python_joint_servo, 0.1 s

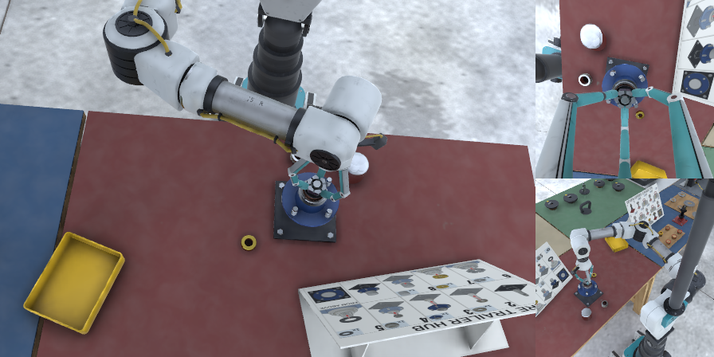R joints 103 5 -86 80 -84 96 -94, 491 142 156, 0 0 -100, 98 -19 0, 29, tips 0 -21 198, 19 10 199, -18 11 198. Torso joints 285. Base. Camera 942 42 1116, -42 0 -91, -19 98 9
arm.servo_j([1.797, 0.095, -1.499, 1.398, -1.459, 1.681, -1.638])
arm.gripper.move(0.029)
arm.move_thumb(0.000, -0.021, 0.198)
arm.move_index(0.019, 0.010, 0.199)
arm.move_middle(-0.018, 0.011, 0.198)
torso.move(0.285)
base.move(0.000, 0.000, 0.000)

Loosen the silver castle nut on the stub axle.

arm.servo_j([1.784, 0.095, -1.476, 1.395, -1.476, 1.697, -2.277])
arm.gripper.move(0.026)
arm.move_thumb(0.000, 0.009, 0.187)
arm.move_index(-0.022, -0.012, 0.178)
arm.move_middle(0.022, -0.011, 0.178)
